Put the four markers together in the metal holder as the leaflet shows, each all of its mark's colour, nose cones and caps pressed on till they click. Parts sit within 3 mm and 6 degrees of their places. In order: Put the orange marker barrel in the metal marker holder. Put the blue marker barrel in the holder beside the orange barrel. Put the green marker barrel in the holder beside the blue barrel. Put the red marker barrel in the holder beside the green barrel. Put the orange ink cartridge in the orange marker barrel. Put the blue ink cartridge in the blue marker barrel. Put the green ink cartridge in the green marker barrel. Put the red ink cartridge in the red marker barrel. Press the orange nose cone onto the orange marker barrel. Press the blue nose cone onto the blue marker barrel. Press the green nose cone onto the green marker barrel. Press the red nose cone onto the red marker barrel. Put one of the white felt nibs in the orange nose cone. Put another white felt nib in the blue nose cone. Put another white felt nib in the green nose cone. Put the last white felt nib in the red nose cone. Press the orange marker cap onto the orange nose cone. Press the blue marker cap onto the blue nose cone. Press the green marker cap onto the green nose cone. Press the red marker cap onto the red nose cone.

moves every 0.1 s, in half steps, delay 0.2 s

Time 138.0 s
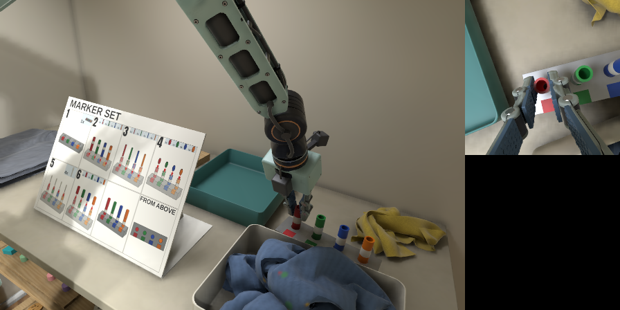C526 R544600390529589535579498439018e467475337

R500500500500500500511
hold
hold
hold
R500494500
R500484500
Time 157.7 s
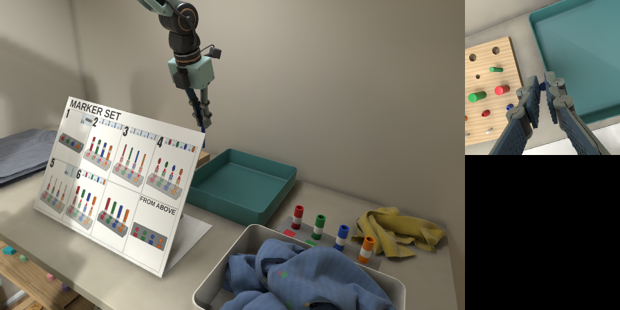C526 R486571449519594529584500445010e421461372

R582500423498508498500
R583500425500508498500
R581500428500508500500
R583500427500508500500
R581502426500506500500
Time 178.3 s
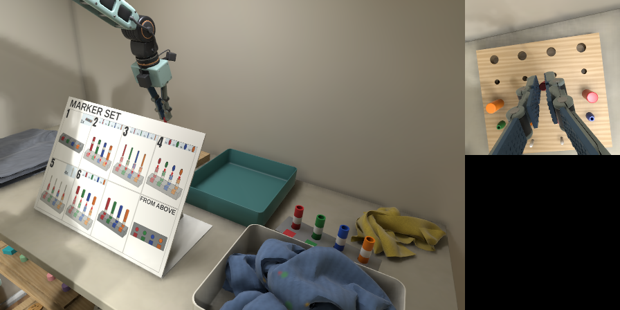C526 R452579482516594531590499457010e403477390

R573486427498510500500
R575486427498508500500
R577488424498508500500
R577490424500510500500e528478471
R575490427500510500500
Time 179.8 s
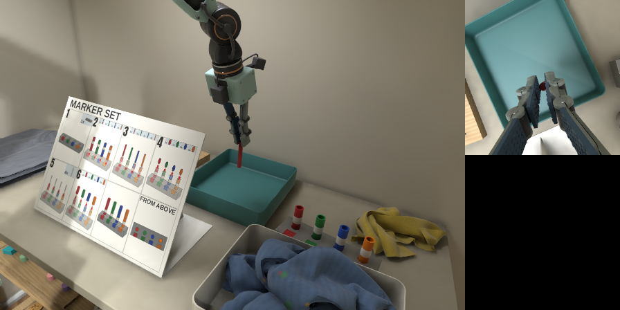C526 R514571421523594526576499435010e432461365

R575498427500510498500e539508481
R575500427500510498500e541512479
R573502425500510500500e543514481
R566504434500508500500e540516483
R557508444500508498500e536516486
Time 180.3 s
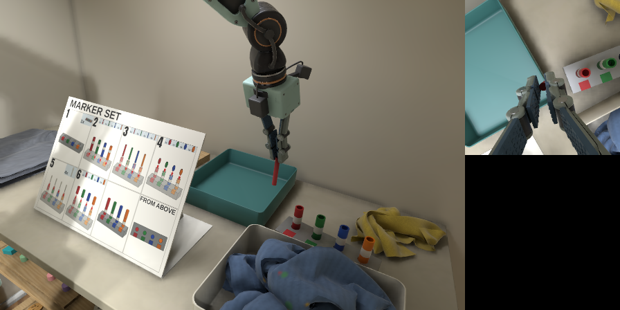C526 R535571400525594524570499429010e443464360

R538512461e527514491
R525510478e517510495
R511508490
hold
hold
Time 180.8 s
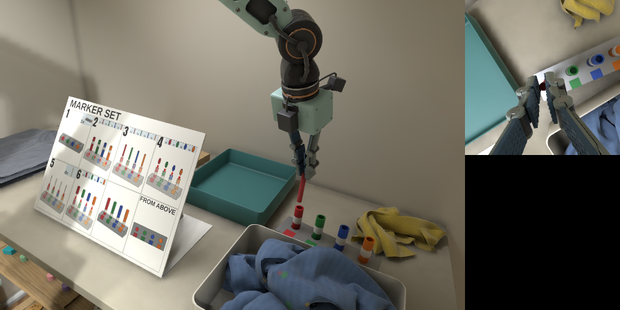C526 R544574390526594523568499427010e450467357

hold
R500508500
R502516500
R502524500
R502528500
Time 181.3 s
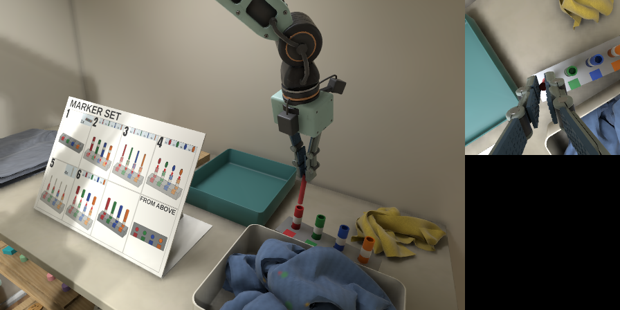C526 R544575390526594523568499427010e450467357

R500544500
R500560500
R502564500
R502558500
R500534500
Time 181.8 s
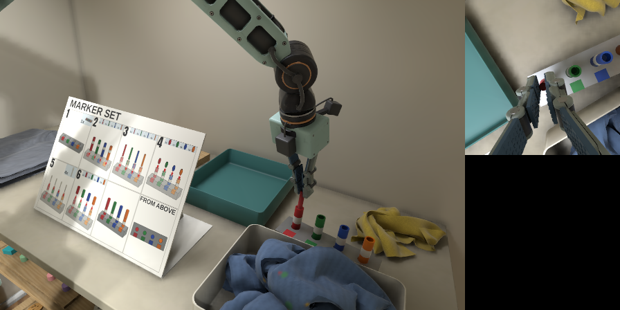C526 R545588390526594522568499426010e455473359

R500510500
hold
hold
R500500500500500500520
hold
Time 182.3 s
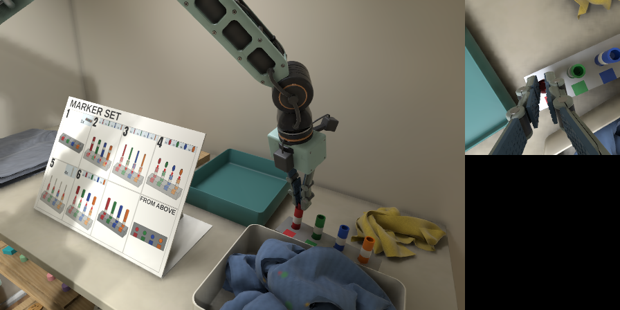C526 R545593390526594523568499426010e457475359

hold
hold
R500498500
R500488502
R499478506
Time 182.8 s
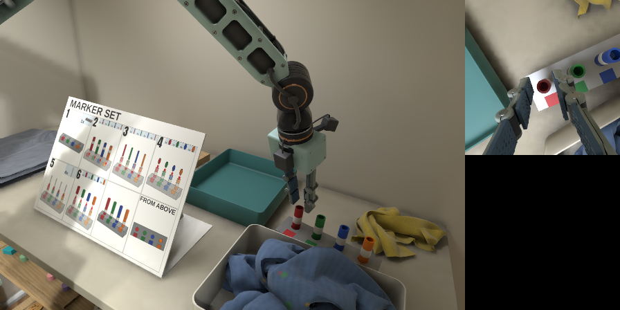C526 R545593390526594523568499426030e457475359

R489476528500502500500
R476478553498504502500
R462484577
R454492591498504502500
R446496590498504502500e453510557
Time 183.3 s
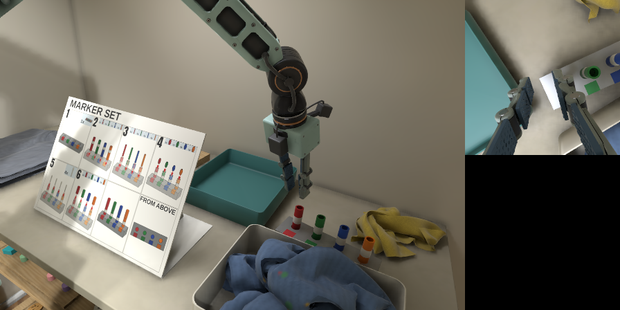C526 R540587401526594522566499425030e451473364

R435500586498502502500
R426502579498502500500
R419504570498504502500
R414504565498504502500
R413504559498504502500
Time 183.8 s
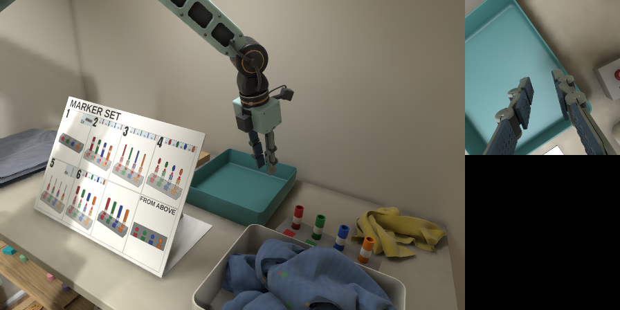C526 R522587424525595520564499423030e437474377

R408506556
R406504554500502502500
R405506550498504502500e433500525
R405506550498504502500e431506526
R405510550498502502500
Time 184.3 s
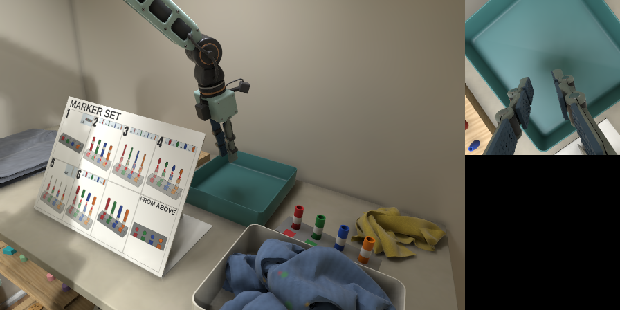C526 R499588438524595519562500421030e424473382

R405508550498504502500
R405508548498504502500
R403510549498502502500
R405510548498502502500
R405510548498504502500
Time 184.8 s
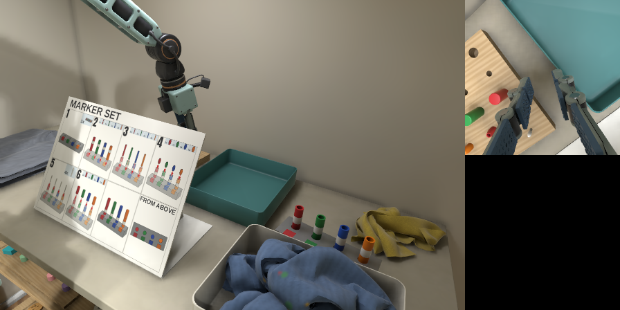C526 R470590453523596516559499419030e402475389

R402510547498504502500e438524515
R402510547e439526512
R404512546500502502500e447528511
R406512546498504502500
R416512543498504502500
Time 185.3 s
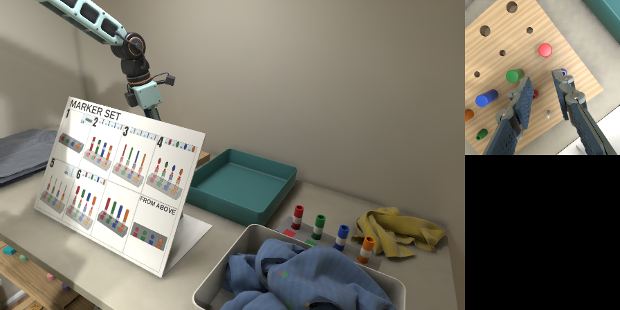C526 R444593466522596515556500417030e386482392

R427512535
R449510525500502502500
R468510515
R485506509
hold
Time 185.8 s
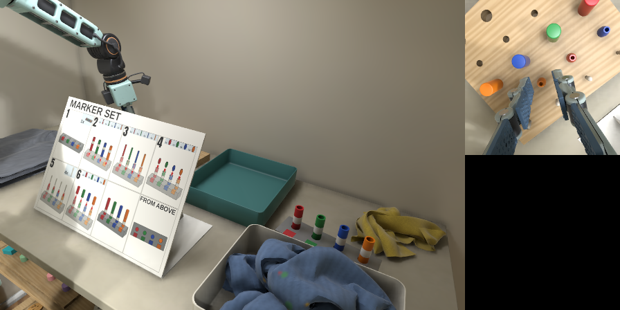C526 R427596475521597513554499416030e378489395

hold
hold
hold
hold
R502520500
R502540502
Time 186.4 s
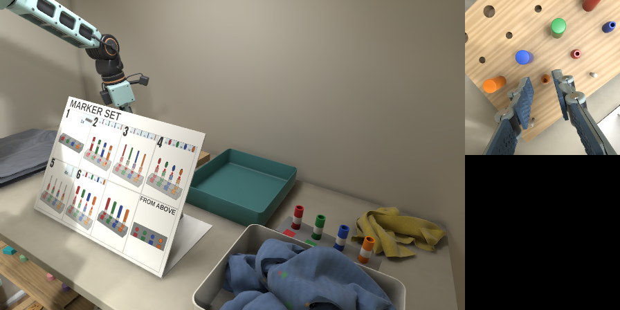C526 R426596475521597513554500416030e378489395

R502554502
R500552502
R500540500
R500526498
R500510500
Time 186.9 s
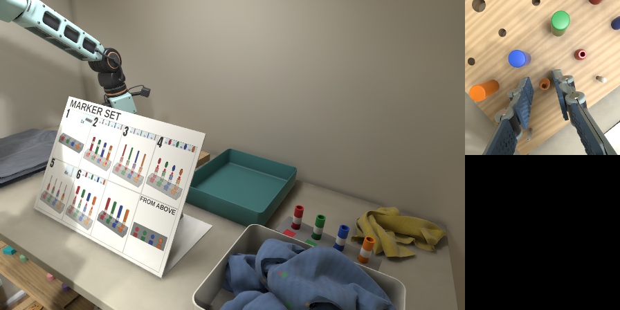C526 R427608475521597513554500416030e379495398

hold
hold
R502500500500498500478
hold
R500500500500500500500
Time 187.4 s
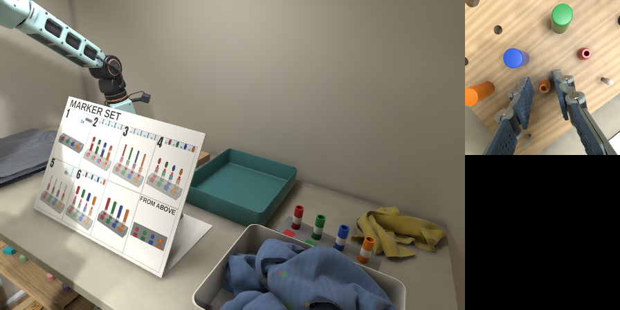C526 R427610475521597514555500416028e379496398

hold
hold
hold
R500498500
R500484500
R500468500
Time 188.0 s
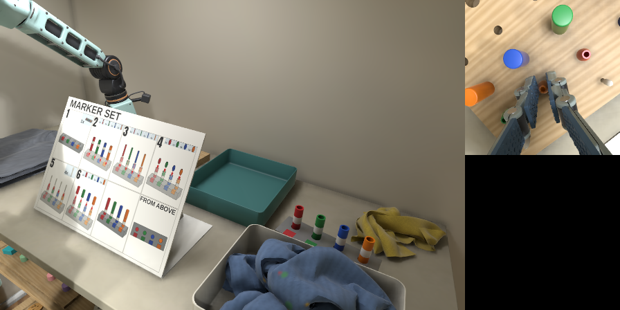C526 R427610475521597514555500416014e379496398

R500444498e492472487
R505428495
R532434483
R565452467
R586472455
